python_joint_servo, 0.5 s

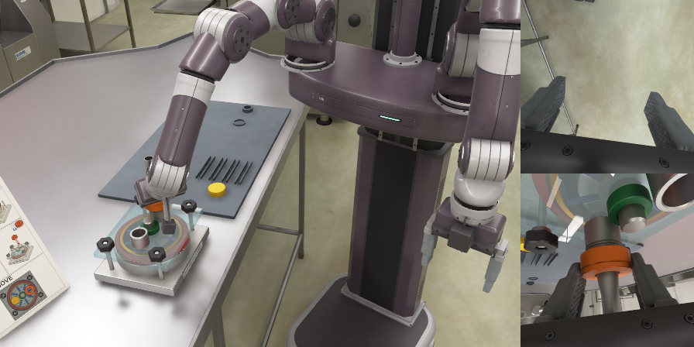R joints -1 66 17 62 138 -68 -34, 482 -319 947, -32 -63 -71, 89 -45 -1, 55. L joints 21 26 27 108 0 19 -21, 377 311 993, 0 0 -100, 0 100 0, 94. Torso joints 831. Base. Camera 1070 436 1630, -65 -51 -56, -60 80 -3
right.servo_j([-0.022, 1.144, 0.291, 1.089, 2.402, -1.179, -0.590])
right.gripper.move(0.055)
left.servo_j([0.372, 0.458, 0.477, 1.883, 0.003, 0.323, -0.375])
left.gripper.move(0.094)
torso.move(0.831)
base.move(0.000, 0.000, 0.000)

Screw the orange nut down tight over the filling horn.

right.servo_j([0.099, 1.518, 0.026, 0.637, 2.730, -1.642, -0.479])
right.gripper.move(0.045)
left.servo_j([0.374, 0.459, 0.477, 1.882, 0.004, 0.324, -0.378])
